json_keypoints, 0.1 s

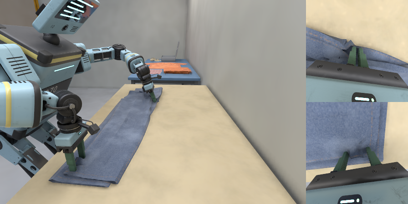R 386 -366 21, 1 0 -100, 2 -100 0, 55. L 597 269 21, 35 1 -94, 1 -100 0, 8. Base. Camera 683 -827 405, -8 94 -34, 100 9 -1
{"right": {"points": [384.9, -365.9, 141.2, 384.8, -328.3, 21.2, 386.2, -403.1, 21.1]}, "left": {"points": [554.1, 268.0, 133.1, 596.7, 254.7, 20.9, 596.4, 282.6, 20.9]}, "base": [0.0, 0.0, 0.000]}

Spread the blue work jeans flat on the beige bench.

{"right": {"points": [385.0, -366.2, 140.3, 385.0, -333.5, 20.4, 386.1, -398.4, 20.3]}, "left": {"points": [555.6, 275.5, 132.1, 598.2, 263.7, 19.9, 597.8, 288.5, 19.9]}, "base": [-0.1, 0.0, 0.000]}
